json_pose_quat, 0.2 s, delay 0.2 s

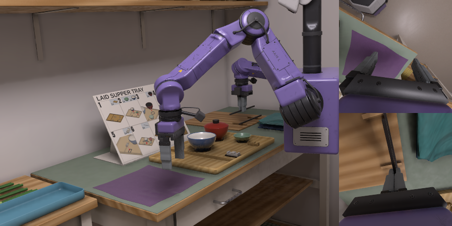R 406 -495 890, 0 -1 -100, -94 35 -1, 6. L 418 423 923, 0 0 -100, 0 100 0, 94. Base. Camera -33 1514 1304, 38 -91 -20, -93 -37 -7
{"right": {"position": [0.406, -0.495, 0.890], "rotation": [0.001, 0.571, -0.821, 0.004], "gripper": 0.006}, "left": {"position": [0.418, 0.423, 0.923], "rotation": [0.000, 0.000, 1.000, 0.000], "gripper": 0.094}, "base": [0.000, 0.000, 0.000]}

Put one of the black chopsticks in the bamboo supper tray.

{"right": {"position": [0.382, -0.372, 0.904], "rotation": [0.001, 0.576, -0.817, 0.000], "gripper": 0.000}}
